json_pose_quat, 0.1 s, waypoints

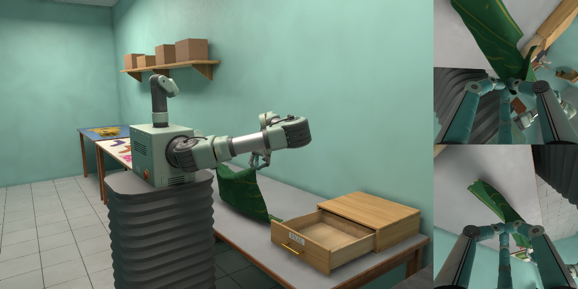R 429 -102 301, 5 40 -91, -53 79 31, 0, tips 0 -8 143, 6 1 141, -9 2 142. L 431 258 225, 4 -81 -58, 93 -18 31, 0, tips 0 9 143, 6 -5 142, -4 -4 142. Base. Camera -449 -1204 691, 51 84 -20, 85 -52 -3
{"right": {"position": [0.429, -0.102, 0.301], "rotation": [0.082, -0.266, 0.941, 0.190], "gripper": 0.000, "thumb": [0.000, -0.008, 0.143], "index": [0.006, 0.001, 0.141], "middle": [-0.009, 0.002, 0.142]}, "left": {"position": [0.431, 0.258, 0.225], "rotation": [0.384, 0.728, 0.512, -0.246], "gripper": 0.000, "thumb": [0.000, 0.009, 0.143], "index": [0.006, -0.005, 0.142], "middle": [-0.004, -0.004, 0.142]}, "base": [0.000, 0.000, 0.000]}

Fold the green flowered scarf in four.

{"right": {"position": [0.396, -0.103, 0.255], "rotation": [0.086, -0.268, 0.941, 0.190], "gripper": 0.027, "thumb": [0.000, 0.014, 0.127], "index": [-0.022, -0.013, 0.115], "middle": [0.022, -0.013, 0.115]}, "left": {"position": [0.398, 0.258, 0.179], "rotation": [0.371, 0.734, 0.512, -0.247], "gripper": 0.027, "thumb": [0.000, -0.013, 0.126], "index": [-0.022, 0.013, 0.116], "middle": [0.023, 0.013, 0.115]}, "base": [0.000, -0.001, 0.000]}
